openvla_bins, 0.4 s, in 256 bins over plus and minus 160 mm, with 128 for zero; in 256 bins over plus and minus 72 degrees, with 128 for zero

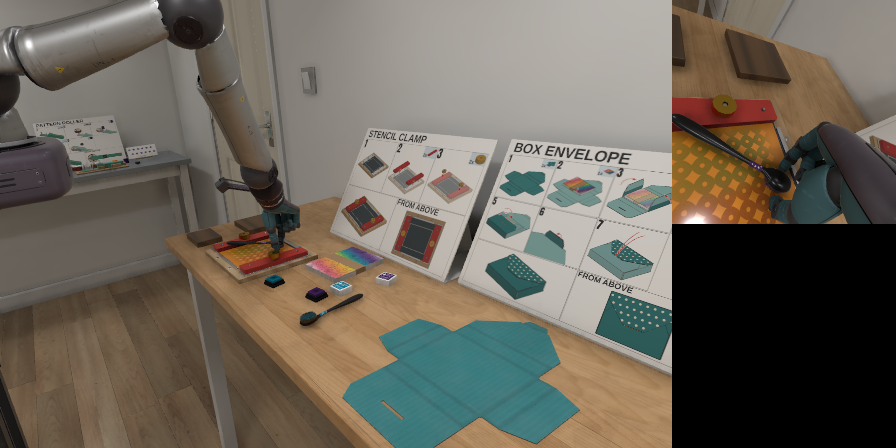R -143 47 1128, 5 95 32, 20 -33 92, 16, tips 11 25 124, 15 68 125, 6 43 74, -10 40 66, -21 39 59. Base. Camera 419, -8 -94 -32

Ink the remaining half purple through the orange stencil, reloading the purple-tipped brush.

129 127 126 130 125 136 40 128 129 127 128 128 128 128 128 127 128 128 128 128 128 127 128 128 128
